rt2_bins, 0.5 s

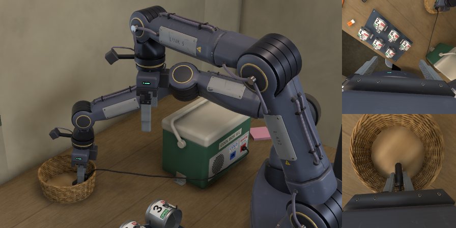R 691 -234 846, 8 0 -100, 7 -100 0, 20. L 446 -1 1219, 0 0 -100, 0 -100 0, 110. Base. Camera 301 1089 1828, 7 -87 -48, -99 -10 2

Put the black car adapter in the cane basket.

0 128 128 128 128 128 128 167 128 128 128 128 128 128 0 128 128 128
